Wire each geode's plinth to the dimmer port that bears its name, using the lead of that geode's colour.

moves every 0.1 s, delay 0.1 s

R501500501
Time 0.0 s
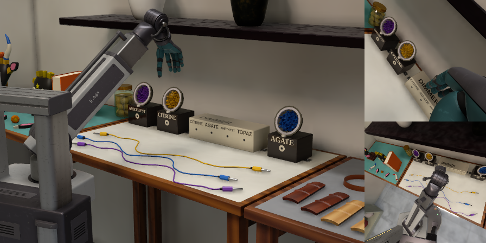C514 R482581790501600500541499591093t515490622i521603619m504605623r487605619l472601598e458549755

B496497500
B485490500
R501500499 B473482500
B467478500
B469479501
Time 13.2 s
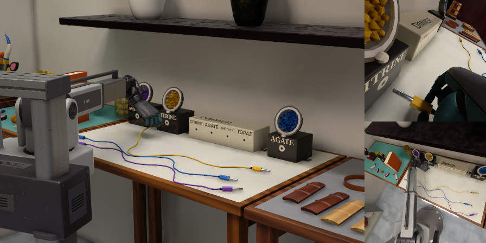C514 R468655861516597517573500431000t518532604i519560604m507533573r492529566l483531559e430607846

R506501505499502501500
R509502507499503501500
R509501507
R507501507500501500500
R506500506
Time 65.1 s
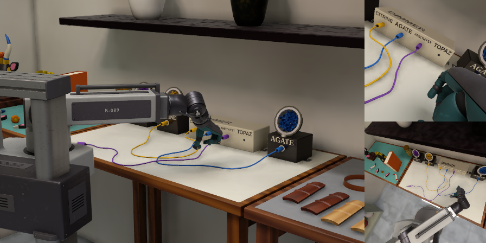C514 R516647752484598515564499577020t516520606i517575605m506536587r492532578l482532570e486599715

R491501475499476500500
R492501478499479501500
R494501485499485501500
R497501492499490501500
R499501497
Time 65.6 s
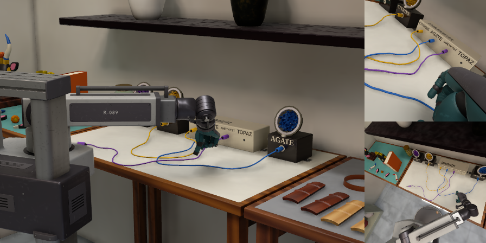C514 R512647740481598508532499595020t516520606i517575605m506537587r492532578l482532570e492599707

hold
hold
R500500501
hold
B501504500
B502510500
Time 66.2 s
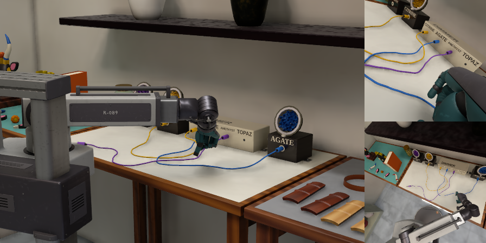C514 R511648740479598507529499596020t516520606i517575605m506537587r492532578l482532570e492599707

B503517500
B505525500
B507532500
B508538500
B509543500
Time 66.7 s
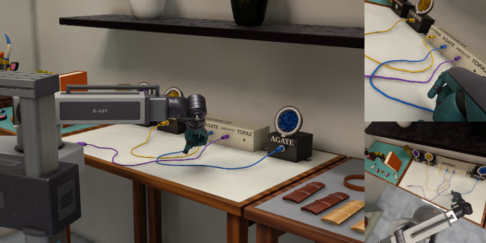C514 R499648749479598507529499596020t516520606i517575605m506537587r492532578l482532570e479599716

B510549500
B511554500
B511558500
B512561500
B513565500
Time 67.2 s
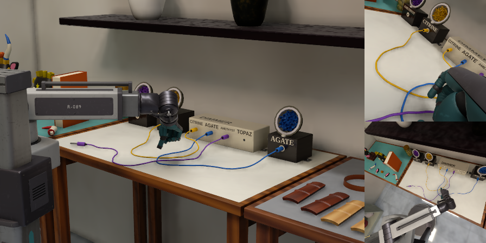C514 R473648767480598507529499596020t516520606i517575605m506537587r492532578l482532570e454599734

B514567500
B514568500
B514569500
B514569501
B513568501
